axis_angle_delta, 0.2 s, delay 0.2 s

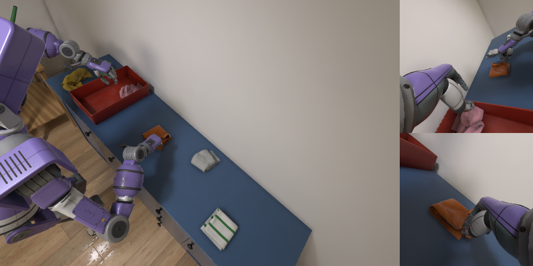R 500 -202 35, 27 5 -96, 95 17 27, 0, tips 13 40 125, 17 52 126, 6 45 63, -10 43 56. L 525 163 203, 19 -25 -95, -58 75 -31, 18, tips 15 -24 124, 15 -70 126, 6 -43 75, -10 -40 66. Base. Camera 180 -614 1000, 49 26 -83, 67 -73 16

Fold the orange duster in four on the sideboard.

right position: -0.5 -0.7 -0.2; rotation: 0.16 -0.99 -0.03 1.7; thumb: 0.4 1.8 -0.7; index: 0.3 -1.6 -0.7; middle: 0.0 0.0 0.1; ring: 0.0 0.0 0.0
left position: 0.0 0.0 0.0; gripper: 1.7; thumb: 0.0 0.0 0.0; index: 0.0 0.0 0.0; middle: 0.0 0.0 -0.1; ring: 0.0 0.0 0.0
base: 0.0 0.0 0.0
